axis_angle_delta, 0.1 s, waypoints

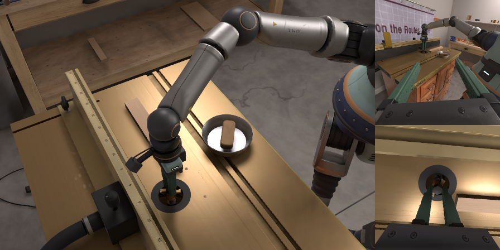R 439 -581 39, 1 0 -100, -72 -70 -1, 20. L 436 113 236, -20 -98 -7, -96 18 23, 80. Camera 909 -382 824, -64 -20 -74, -28 96 -2

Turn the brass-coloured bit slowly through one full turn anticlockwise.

right position: 0.0 0.0 0.0; rotation: -0.02 0.02 1.00 19.2; gripper: 1.5
left position: 0.0 0.0 0.0
